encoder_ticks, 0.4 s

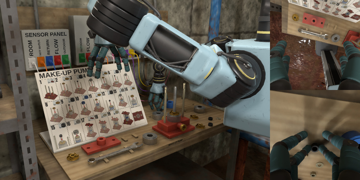R joints 94 33 -113 72 -80 72 -46, 566 -207 30, 0 0 -100, -11 -99 0, 29, tips 18 -22 131, 19 23 131, -19 15 134, -19 -16 134. L joints 136 48 -115 97 -60 98 -46, 454 233 308, 0 0 -100, 0 -100 0, 112, tips 19 66 131, 19 -66 131, -19 -66 131, -19 66 131. Torso joints 647. Base. Camera -110 757 464, 63 -73 -28, -76 -65 0
3119,2418,766,2872,1132,2862,1527,29,18,-22,131,19,23,131,-19,15,134,-19,-16,134,3595,2595,744,3147,1369,3164,1525,112,19,66,131,19,-66,131,-19,-66,131,-19,66,131,647,0,0,2048

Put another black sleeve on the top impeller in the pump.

3146,2425,758,2892,1148,2872,1534,29,18,-22,131,19,23,131,-19,1,130,-19,-2,130,3594,2596,743,3148,1368,3162,1526,112,19,66,131,19,-66,131,-19,-66,131,-19,66,131,648,0,0,2048
